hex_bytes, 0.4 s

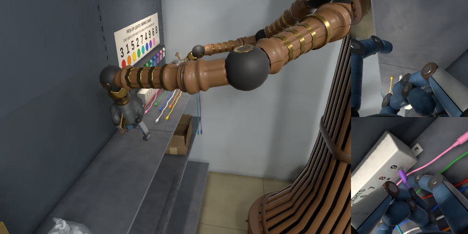R -81 617 1643, -71 68 16, 67 73 -14, 0, tips 0 25 139, 7 1 176, 0 -23 99, -13 2 180. L -185 537 886, 9 92 38, -69 34 -64, 0, tips 0 -25 138, 54 0 179, 0 20 93, -55 0 179. Base. Camera 1641, -2 48 88, 100 5 0

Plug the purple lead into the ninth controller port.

8047A3849800800800FFF8008008008008008008008008008008008008037FD7FD800800800FFF800800800800800800800800800800800800800800800
